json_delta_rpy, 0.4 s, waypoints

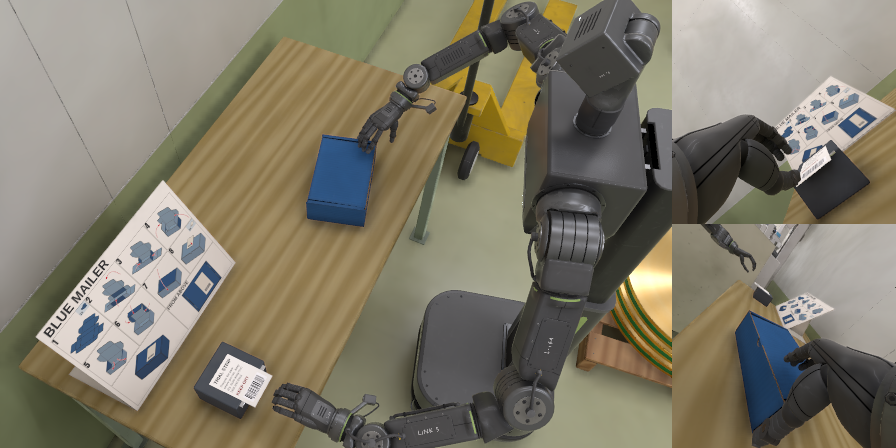R 454 -269 91, 14 28 -95, 59 75 31, 81, tips 12 -12 102, 18 88 104, 4 91 104, -11 92 101, -24 89 85. L 527 469 120, 76 -18 -62, -60 15 -78, 21, tips 13 -22 104, 18 -56 105, 3 -56 105, -11 -57 102, -23 -59 92. Base. Camera 361 818 1328, 11 -54 -83, -98 -20 1

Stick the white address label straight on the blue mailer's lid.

{"right": {"position": {"x": 9.2, "y": 2.1, "z": 21.5}, "rotation": {"roll": -2.0, "pitch": 0.7, "yaw": 2.1}, "thumb": {"thumb_x": 0.0, "thumb_y": -0.1, "thumb_z": 0.0}, "index": {"index_x": 0.3, "index_y": 2.9, "index_z": -1.8}, "middle": {"middle_x": 0.0, "middle_y": 0.2, "middle_z": 0.0}, "ring": {"ring_x": 0.1, "ring_y": 0.1, "ring_z": 0.0}, "little": {"little_x": 0.0, "little_y": 0.1, "little_z": 0.1}}, "left": {"position": {"x": 12.6, "y": -3.3, "z": -21.6}, "thumb": {"thumb_x": 0.1, "thumb_y": 0.2, "thumb_z": 0.0}, "index": {"index_x": -0.1, "index_y": 0.4, "index_z": 0.1}, "middle": {"middle_x": 0.0, "middle_y": -0.1, "middle_z": 0.0}, "ring": {"ring_x": 0.0, "ring_y": 0.1, "ring_z": 0.0}, "little": {"little_x": 0.0, "little_y": -0.7, "little_z": -0.2}}}
